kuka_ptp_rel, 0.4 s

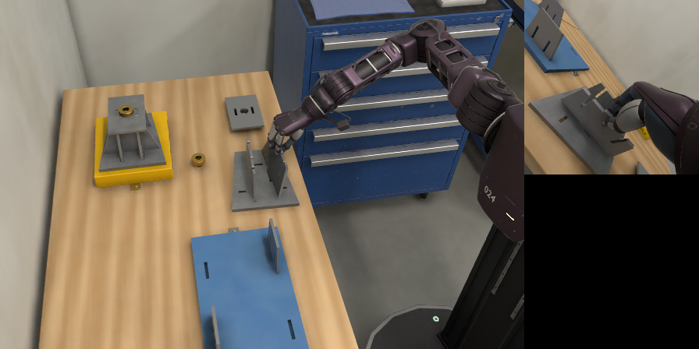R joints 108 108 -123 120 53 -27 24, 405 -418 96, 31 -6 -95, 95 10 30, 0, tips 12 32 105, 17 46 106, 1 43 104, -10 41 103, -24 40 92. Torso joints 669. Base. Camera 820 514 1041, -26 -65 -71, -94 35 2

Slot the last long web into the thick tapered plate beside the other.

PTP_REL {A1 -0.66, A2 -5.63, A3 2.28, A4 -3.70, A5 6.48, A6 -6.23, A7 -0.11}
